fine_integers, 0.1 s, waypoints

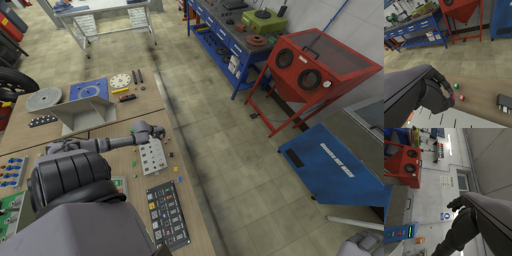R 509 -376 1269, 72 -62 -30, 67 53 52, 96, tips 15 -12 123, 26 105 124, 5 106 125, -16 106 122, -40 102 103. L 274 489 921, -12 -23 -97, -91 -36 20, 0, tips 15 -37 124, 22 -59 125, 5 -45 63, -12 -43 56, -28 -40 50. Base. Camera 201 51 1763, 31 38 -87, 78 -63 0
50851,-37580,126934,11219,15078,-944,9600,1502,-1207,12306,2592,10543,12444,500,10635,12532,-1610,10621,12173,-3973,10204,10317,27393,48919,92116,23919,-16038,410,23,1487,-3688,12428,2155,-5941,12501,500,-4481,6281,-1181,-4321,5558,-2778,-4029,5041,0,0,0

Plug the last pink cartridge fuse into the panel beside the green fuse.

50866,-37612,126902,11230,15080,-914,9600,1499,-1201,12307,2591,10539,12445,500,10631,12533,-1610,10615,12175,-3972,10200,10320,24400,43418,92776,21027,-19268,-463,7,1894,-5325,11876,2058,-4284,11816,500,-4483,6272,-1156,-4234,5598,-2737,-3955,5102,-5,-20,0
